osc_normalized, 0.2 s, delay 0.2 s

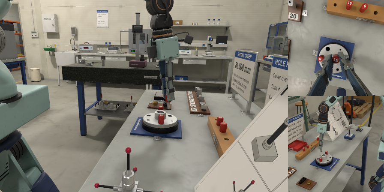R 494 197 132, 15 6 -99, 35 -94 0, 18. Base. Camera 440 -460 301, -4 96 -26, 100 5 2

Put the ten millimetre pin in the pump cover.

[-0.117, -0.018, -0.102, 0.000, 0.000, 0.000, 1.00, 0.000, 0.000, 0.000]
